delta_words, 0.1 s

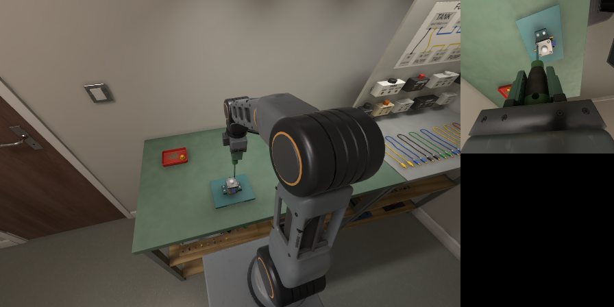R 21 479 449, 0 100 0, 15 0 -99, 31. Base. Head -15 47. Camera 715, 0 73 68, 100 0 0

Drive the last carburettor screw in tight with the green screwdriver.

R down 1 near 1 cw 18 tipright 1 close 8
